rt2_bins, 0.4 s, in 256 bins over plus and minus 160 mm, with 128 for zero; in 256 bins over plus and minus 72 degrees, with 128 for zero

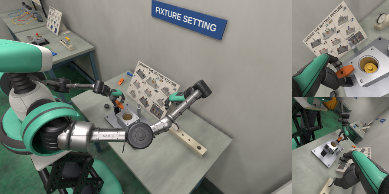R 519 -356 307, 0 0 -100, -19 98 0, 44, tips 15 17 124, 24 76 125, 7 77 125, -10 40 66, -21 39 59. L 415 13 158, 0 0 -100, -100 0 0, 25, tips 15 -27 124, 23 -67 125, 6 -67 126, -10 -42 56, -22 -42 51. Base. Camera 8 -691 963, 50 53 -68, 73 -68 0

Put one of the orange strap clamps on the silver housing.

0 128 128 128 128 128 128 137 128 128 128 128 128 128 128 128 128 128 128 128 128 128 128 128 128 121 130 128 127 228 128 128 128 128 128 128 128 128 128 128 128 128 128 128 128 128 128 128
